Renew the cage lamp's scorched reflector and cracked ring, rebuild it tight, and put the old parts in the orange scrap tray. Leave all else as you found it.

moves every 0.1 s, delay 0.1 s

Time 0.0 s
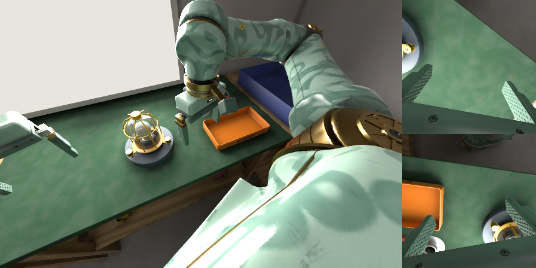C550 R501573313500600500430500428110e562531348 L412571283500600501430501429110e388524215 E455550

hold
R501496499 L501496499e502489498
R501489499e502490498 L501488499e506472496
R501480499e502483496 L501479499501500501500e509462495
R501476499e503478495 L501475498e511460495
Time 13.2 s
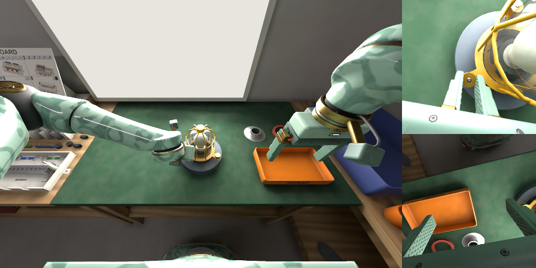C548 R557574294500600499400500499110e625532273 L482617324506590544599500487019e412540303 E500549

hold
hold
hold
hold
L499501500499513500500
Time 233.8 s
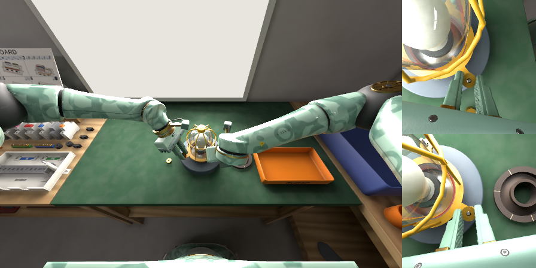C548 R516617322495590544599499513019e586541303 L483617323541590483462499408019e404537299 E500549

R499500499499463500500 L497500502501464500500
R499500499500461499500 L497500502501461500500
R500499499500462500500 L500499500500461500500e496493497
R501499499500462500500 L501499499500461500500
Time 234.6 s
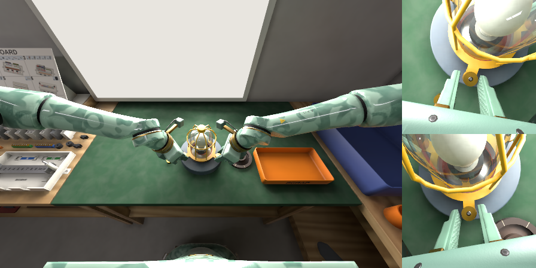C548 R516617322459590514533500594029e599532297 L482617324533590528565500424029e400535297 E500549

R500500498499464500500 L500500501501464500500e520507510
R500500498499467500500 L500500500501467500500
R499499498500482500471 L500499500500483500471
R499499499500507500500 L500500499500509500500
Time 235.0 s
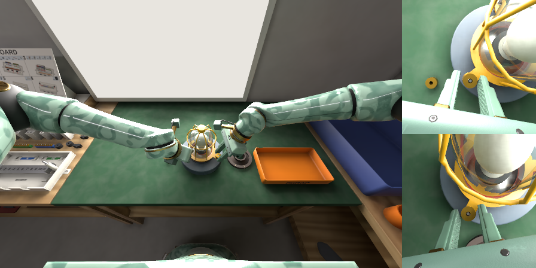C548 R515617322457590490477500597029e596534299 L482617324513590542596500472029e409540301 E500549

R500499499500526500500 L500500499500527500500
R500499500501534501500 L499500499500534501500e481491491
R500500500501536501500e502494498 L498500499500537501500
R500500499500539500500 L498500499500539500500
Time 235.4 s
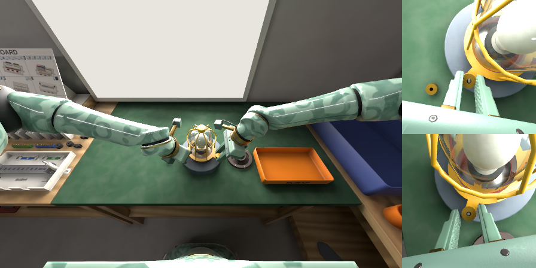C548 R516617322457590504508500600025e598531298 L483617325525590536582500443019e403538299 E500549

R500500499500540500500 L498500499499540501500
R500500500500540501500 L498500499500539501500
R500500500500539501500 L497500500501538500500
R500500500500538501500 L497500500501538500500
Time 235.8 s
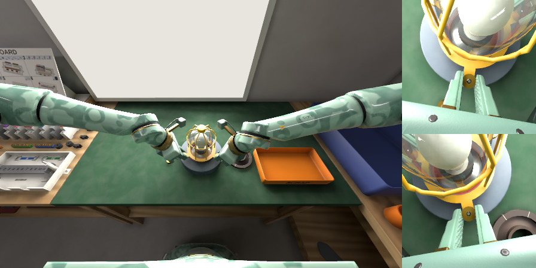C548 R516617322466590528563499578020e597534298 L483617324541590515536499407019e400533297 E500549

R500500500500538501500e479508510 L497500501501538500500
R500500500500538501500 L497500501501538500500
R500500499500534501500 L496500501501534500500
R500500499500522500500 L497500502501522500500
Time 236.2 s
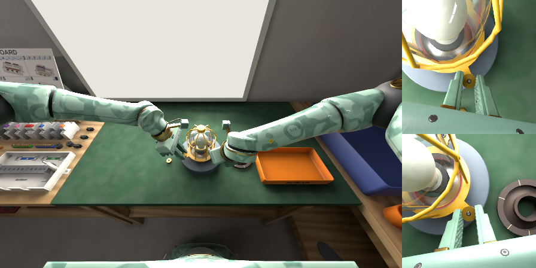C548 R516617322490590543597500524020e586539303 L483617323542590487472499404019e404536299 E500549

R500500499500497500500 L497500502501497501500
R499500499499476500510 L497500503501476501510
R499500499499465499509e525494490 L497500503501465501500
R500500499500461499500 L498499501501461500500
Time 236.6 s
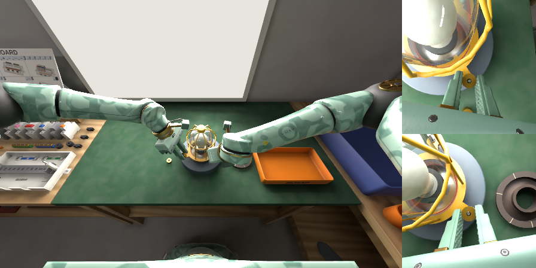C548 R516618322487590542596500529031e589539302 L483617324542590490478499403029e403535299 E500549

R500499499500462500500e520488490 L500499500500462500500e496490497
R500499499499462500500 L501499500500462500500
R500499499499462499500 L500500500500462500500
R500499499500461500500 L500499500501461500500
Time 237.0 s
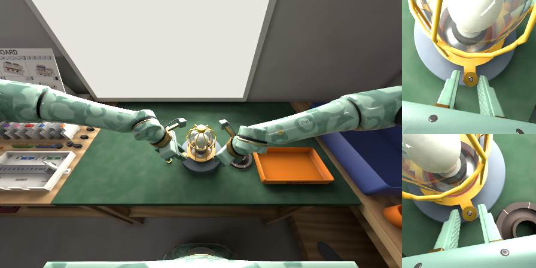C548 R516617322467590527563500577029e597534298 L482617324540590515534500406029e400531297 E500549

R500499500500461500500 L500499501501460500500
R500499500500464500500 L500499501501462500500
R499499499500465500500e498509502 L500499501500464500500
R499500498499466500500e500518502 L500499500500467500500
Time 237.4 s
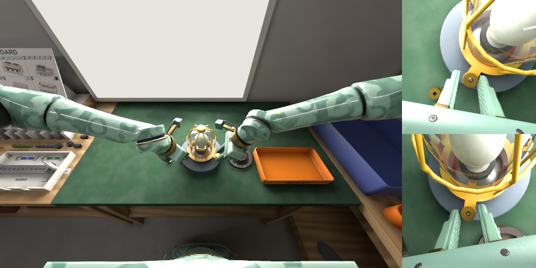C548 R516617322457590505511500599029e597529298 L482617324525590535581500441029e403536299 E500549

R500500498499470500500 L500499500501471500500
R500499498500482500500 L500500500501482500500
hold
hold
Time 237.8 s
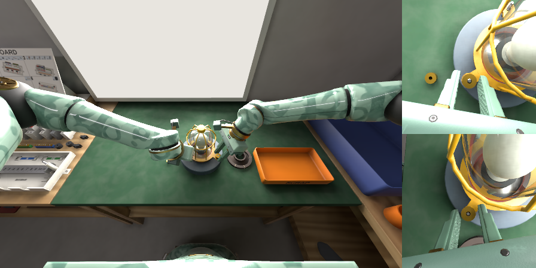C548 R515617321458590487471500596029e596534299 L482617325510590543598500478029e410539302 E500549

hold
R500500500500512500471 L501499498500513500471e493495497
R500500501500526500500 L502499497499527500500
R499499500500534500500e509494495 L500499498499534500500
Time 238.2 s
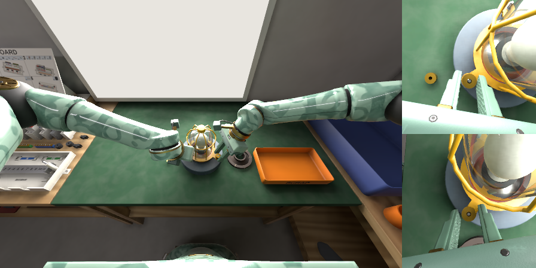C548 R515617321457590492483500598020e597533298 L483617324515590541594500466019e407537301 E500549

R500499500501537500500 L500499498500538500500
R500499500501538501500 L500500498500539500500
R500499500500539501500 L499500498499540500500e491484494
R500499500500539501500 L499500498500540500500
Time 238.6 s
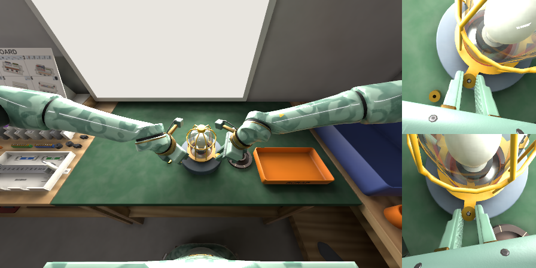C548 R516617322459590514531499595020e599532297 L483617324533590529567500426019e401535298 E500549

R500499500500538501500 L499500498501539500500
R499499500500537501500 L499500499501538500500
R499499500500538501500 L500500500501538501500
R499499500500539501500e476507511 L500500500501539501500e504518504
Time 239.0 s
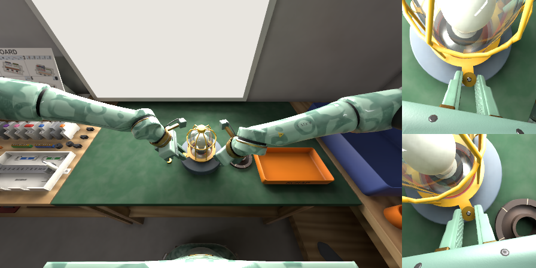C548 R516617322473590534578499563019e596537299 L483617324544590506515499401020e401530297 E500549

R499499500500536501500 L500500500501536500500
R499499500500532501500 L500500500500531499500
R499499500500511501500 L501500500501511500500
R499499500500486500510 L501500500501486500510
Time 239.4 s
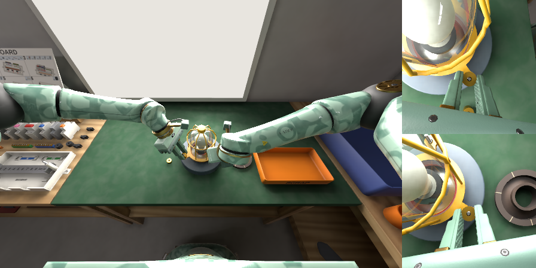C548 R516618322494590543599499515019e586540303 L483617324541590483463499407020e404537299 E500549

R499499500500469500500 L501500500501469500500
R500500499500462500500e526491489 L500500500500462500500
R500500499500461500500 L500499500500461500500e492492495
R500499499499461499500 L500499500500461500500
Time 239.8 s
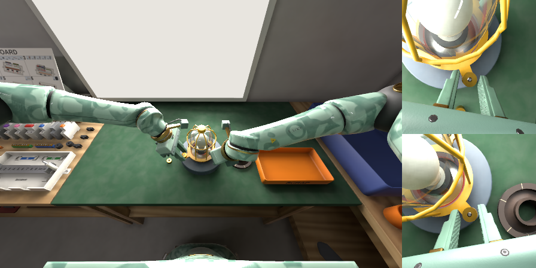C548 R516617322478590538587500550029e594538300 L483617324543590499499500400030e401534297 E500549

R500499499499461499500 L500499499500461500500
R501500499499461500500 L500500500500460500500
R501499500500461500500 L500499501501460501500
R499499500500462500500 L500499501501462500500
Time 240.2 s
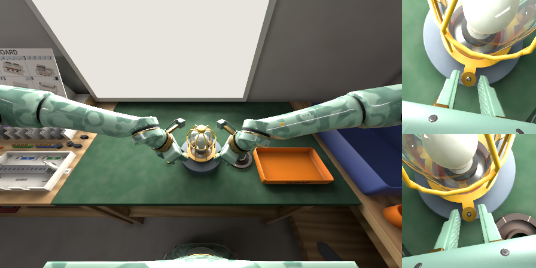C548 R516617322460590516537500593029e598531297 L483617324534590526561500421030e401536298 E500549

R499499499500463500500 L500499501501462500500
R500499498499465500500 L500500500500465500500e522504511
R500499498499468500471 L500499500500468500470
R500500498500486500500 L499499500500487501500
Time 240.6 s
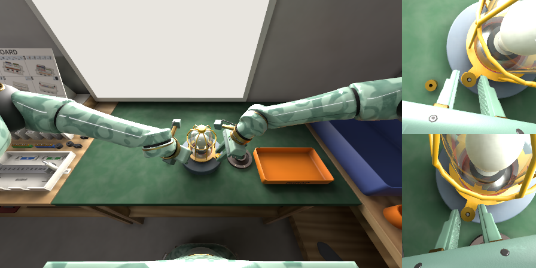C548 R516617322457590495489500599029e597532298 L483617324518590540591500460030e407538300 E500549

R499500500501510500500 L500499500500511500500
R499500500501528500500e506495496 L500500500500529500500
R499500500500536500500e512506494 L500500499500537500500
R500500500500539501500e512512494 L500500499500540500500
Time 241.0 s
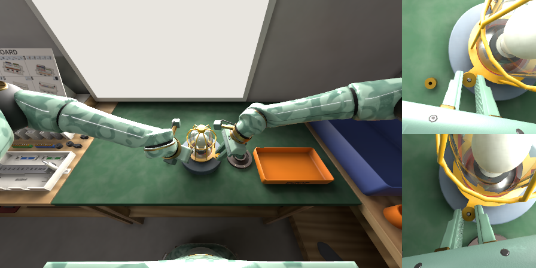C548 R515617322457590499496500600020e597532298 L483617324520590538589500454020e406538300 E500549

R501500500500541501500 L500500499500541500500
R500500500500540501500 L500499499500541500500
R500500500500539501500 L500499499501539500500
R500499500500535501500e490510506 L500499500501536500500
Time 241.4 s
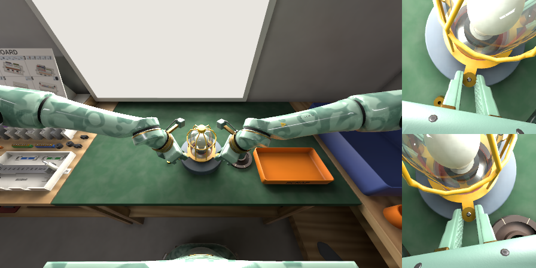C548 R516617322464590524553499585020e600537297 L483617324539590519546499411020e400533297 E500549

R500499499500532501500e484502509 L500499500501532500500
R500499499500523501500 L500499500501522500500
L500499500501509500500
L500499500
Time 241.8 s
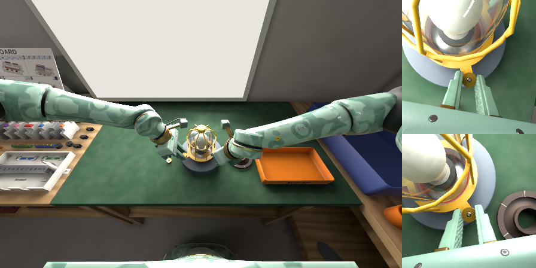C548 R516617322477590538585500553020e595539299 L483617323544590500503499400020e401532297 E500549

hold
hold
R500499499499509500500 L500499500500508500500
R500499498499522500500 L499499500501521500500
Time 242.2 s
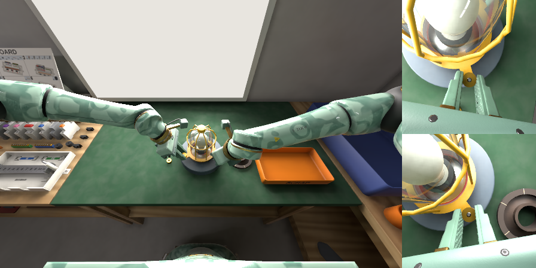C548 R516617322478590538587500550020e595539300 L483617323543590499499499400020e401532297 E500549

R499499499500529500500 L499499500501529500500
R499499499500531500500 L500499500500530500500
R499499499500522501500 L500499500500523499500
R499499498500510501500 L501499500501511499500
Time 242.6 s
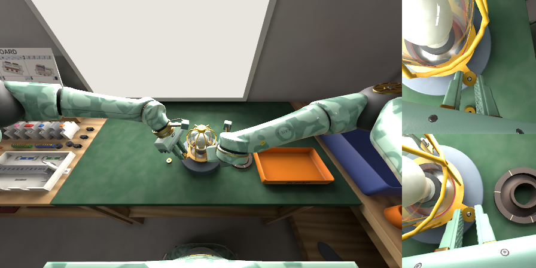C548 R516617322496590543599499511019e587541303 L483617323540590482461499408020e404535299 E500549

hold
L500499500501501500500
hold
R499499498500500500510 L500499500501501500510
hold
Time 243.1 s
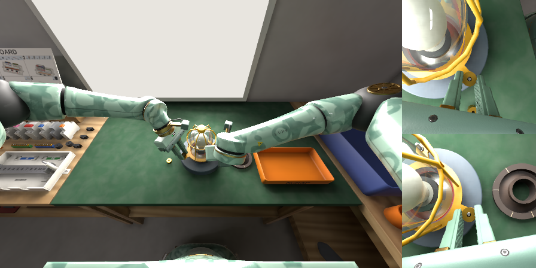C548 R516617322497590544600500506019e585542304 L483617323539590480456500410020e405536300 E500549

hold
L500500499
hold
R501495496 L497495500
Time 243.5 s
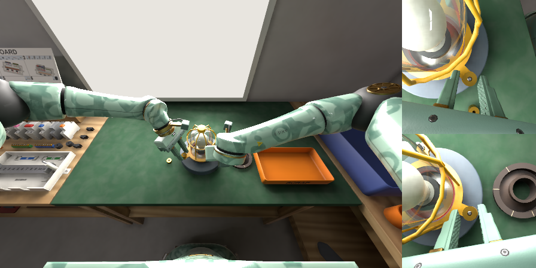C548 R516617322497590544600500506029e585542304 L483617324539590481455500410030e405536300 E500549

R501485490 L492486501
R501473485497498500500e505479498 L485484501500495500500
R500463483494496500500 L480488499500487500500
R496455488490492499500 L476493497500479500500
